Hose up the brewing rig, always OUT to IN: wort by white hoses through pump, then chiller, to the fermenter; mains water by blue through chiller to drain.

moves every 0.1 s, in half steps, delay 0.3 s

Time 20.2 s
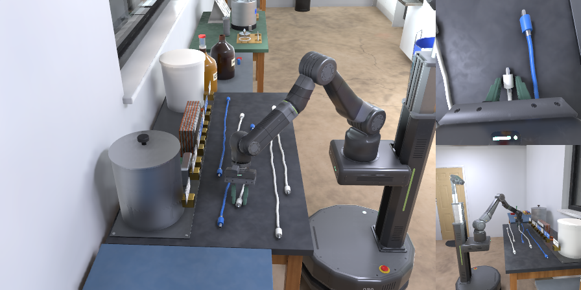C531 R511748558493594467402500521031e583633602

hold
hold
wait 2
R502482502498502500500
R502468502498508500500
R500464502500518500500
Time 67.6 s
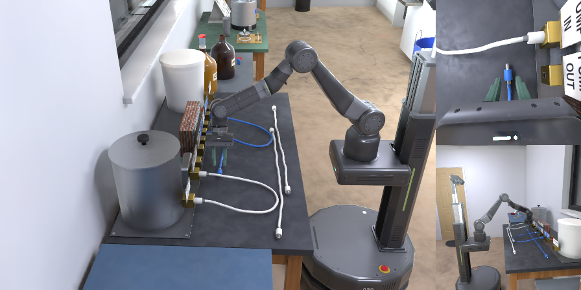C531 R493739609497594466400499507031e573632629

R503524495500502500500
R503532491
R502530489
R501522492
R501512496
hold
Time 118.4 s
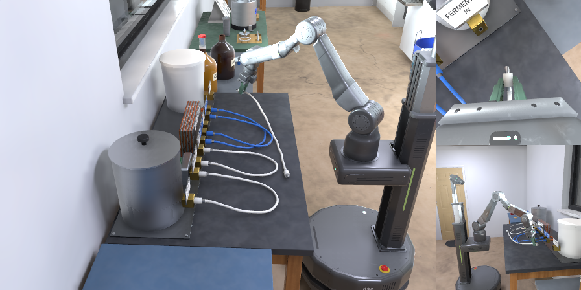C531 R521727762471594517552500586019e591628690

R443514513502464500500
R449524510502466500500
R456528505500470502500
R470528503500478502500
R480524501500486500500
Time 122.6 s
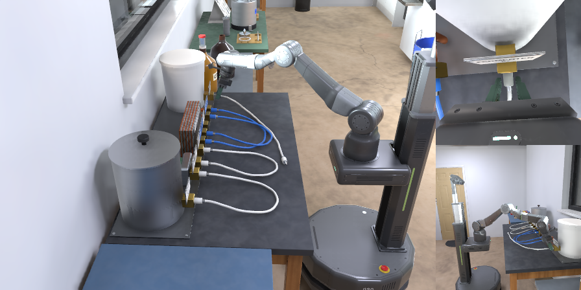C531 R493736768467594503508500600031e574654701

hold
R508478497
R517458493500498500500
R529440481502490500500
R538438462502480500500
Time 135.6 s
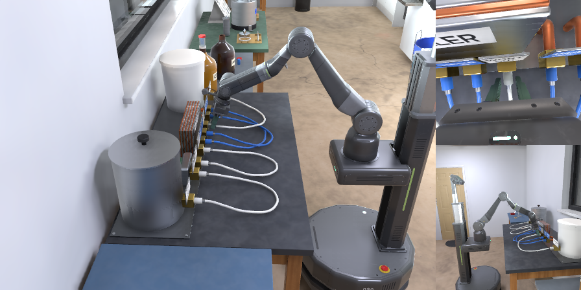C531 R487732685467594503509500600031e579625656

R570416493500500500540
R580422493500500500540
R582428493500500500540
R578434494500500500540
R572442493500500498539
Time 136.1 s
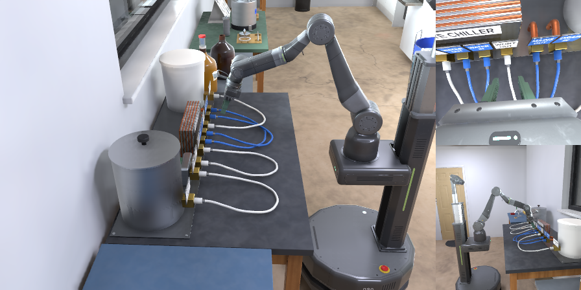C531 R503710684466594503509500600063e600611653

R556456495
R538468496
R520484497500500500500
hold
hold
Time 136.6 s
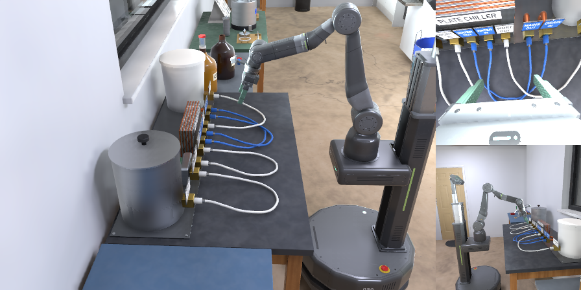C531 R520696683466594503509500600110e619603650

R500498500
hold
hold
hold
hold
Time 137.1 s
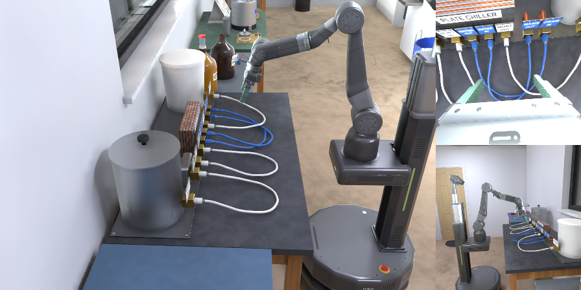C531 R521696682466594503509500600110e620603650

hold
hold
hold
hold
hold
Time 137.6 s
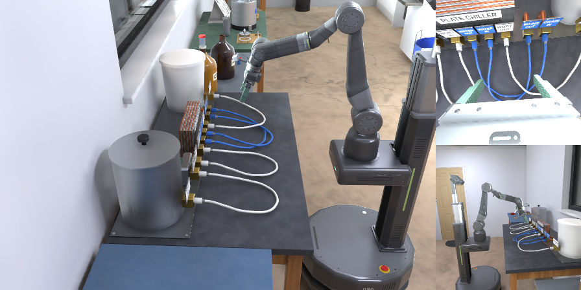C531 R521696683466594503509500600110e620603650

hold
hold
hold
hold
hold
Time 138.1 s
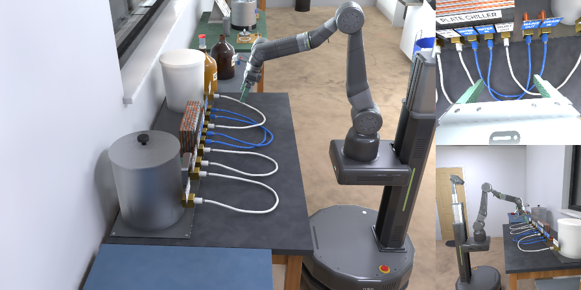C531 R521696683466594503509500600110e620603650

done
